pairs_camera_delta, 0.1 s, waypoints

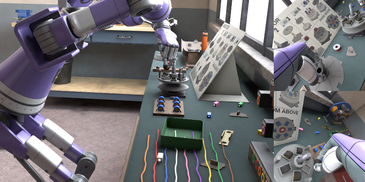R 117 -102 1312, -15 96 23, 43 27 -86, 2, tips 15 35 124, 16 59 126, 6 44 68, -10 40 59. L 139 -175 1610, -2 96 29, -83 -18 53, 16, tips 16 -30 124, 24 -61 125, 7 -61 125, -10 -43 55. Base. Camera 400, 2 -96 -29

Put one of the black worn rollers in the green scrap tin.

R: position x=+0 y=+29 z=-130 rotation rx=-0.1 ry=-14.9 rz=-4.2 grip=-2 thumb thumb_x=+1 thumb_y=+12 thumb_z=-4 index index_x=+2 index_y=-12 index_z=-4 middle middle_x=+0 middle_y=+1 middle_z=-5 ring ring_x=+0 ring_y=+2 ring_z=-3 | L: position x=-1 y=-2 z=-2 grip=-14 thumb thumb_x=+1 thumb_y=-19 thumb_z=-6 index index_x=-2 index_y=+9 index_z=-3 middle middle_x=+0 middle_y=+11 middle_z=-5 ring ring_x=+0 ring_y=+0 ring_z=+0 | base forward=+0 left=+0 turn_left=+0.0
